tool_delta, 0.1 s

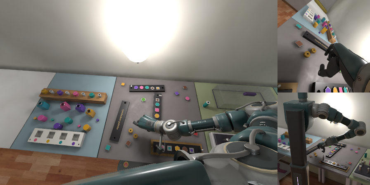R 14 697 187, -20 96 19, -90 -26 35, 22, tips 16 21 107, 17 72 108, 6 43 74, -10 40 66, -21 39 60. Base. Camera 753, 0 85 52, 100 0 0

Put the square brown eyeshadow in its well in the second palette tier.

R553517505514505511501t500500500m500500500r500500500l501500499 B500500500
